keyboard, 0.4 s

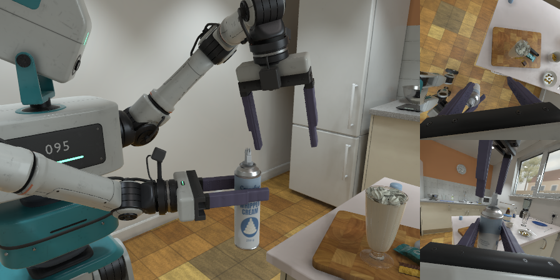R 91 292 610, 98 0 18, 18 0 -98, 53. L 147 200 630, 22 97 10, 91 -17 -38, 100. Camera 533, -1 30 96, 100 2 0

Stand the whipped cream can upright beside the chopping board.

R> x10 L> a36 r21 s11 k4 q15 j5
